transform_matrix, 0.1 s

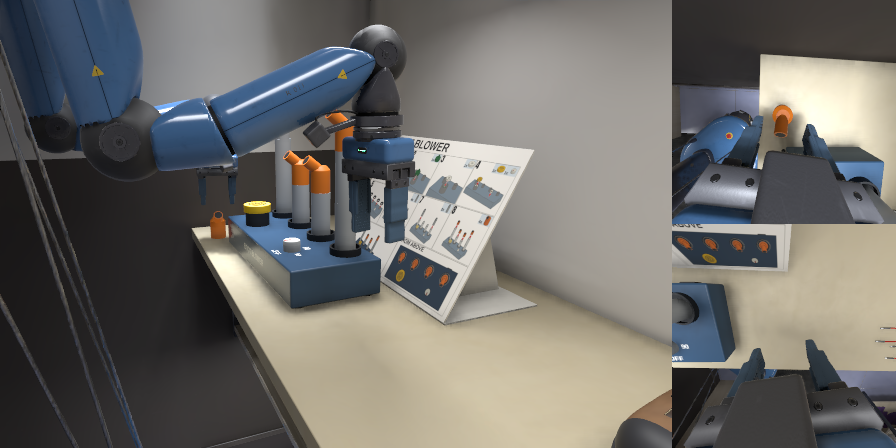R 434 -360 167, 3 -1 -100, -1 -100 1, 60. L 472 280 105, 10 31 -94, 94 -35 -1, 58. Base. Camera 2 -846 330, 58 78 -24, 80 -60 1
right matrix: 1.000 -0.010 0.028 0.434 -0.010 -1.000 -0.009 -0.360 0.028 0.009 -1.000 0.167; gripper: 0.060
left matrix: 0.333 0.937 0.104 0.472 0.884 -0.348 0.313 0.280 0.330 -0.012 -0.944 0.105; gripper: 0.058
base: 0.000 0.000 0.000

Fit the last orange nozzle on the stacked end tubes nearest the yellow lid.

right matrix: 1.000 -0.010 0.028 0.434 -0.010 -1.000 -0.010 -0.360 0.028 0.009 -1.000 0.167
left matrix: 0.296 0.949 0.108 0.475 0.892 -0.315 0.325 0.294 0.343 0.000 -0.939 0.089
